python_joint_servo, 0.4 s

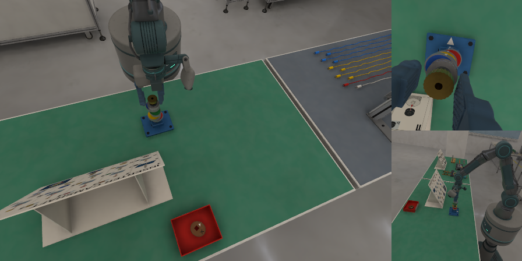R joints 27 20 119 0 41 -1, 436 -207 170, 0 0 -100, 44 90 0, 45. Torso joints 204. Base. Camera 828 -401 746, -33 34 -88, 62 78 7
arm.servo_j([0.472, 0.354, 2.074, -0.003, 0.711, -0.014])
arm.gripper.move(0.045)
torso.move(0.204)
base.move(0.000, 0.000, 0.000)

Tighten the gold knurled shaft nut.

arm.servo_j([0.496, 0.328, 2.122, -0.002, 0.701, -1.046])
